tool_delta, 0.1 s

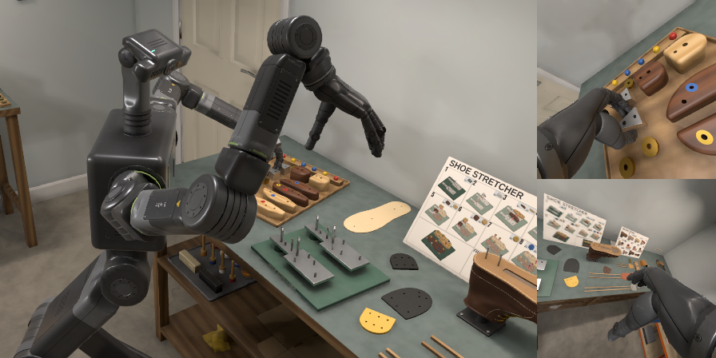R 159 443 971, 0 100 0, 100 0 5, 96, tips 15 -12 123, 21 106 124, 4 106 125, -13 107 122, -28 104 102. L 65 988 1913, 0 100 0, -65 0 -76, 33, tips 15 -23 125, 24 -71 126, 7 -71 125, -10 -40 66, -21 -39 60. Base. Camera 1022, 3 47 88, 100 -6 0

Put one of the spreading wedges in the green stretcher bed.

R500500500 L500500499500500500493t500495500i500505500m500504500r500500500l501501500 B500500500
